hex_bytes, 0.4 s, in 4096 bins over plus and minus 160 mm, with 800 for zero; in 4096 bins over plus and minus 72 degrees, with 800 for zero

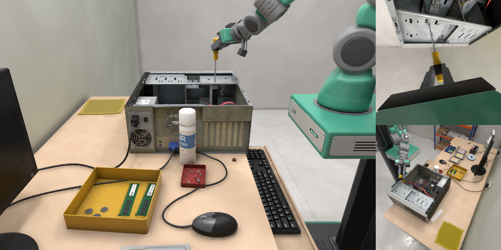R 118 193 1158, -42 45 79, -89 0 -46, 21. Camera 497, 0 43 90, 100 1 0

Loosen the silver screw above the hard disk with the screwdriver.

80E7F580067C7FE737FFF
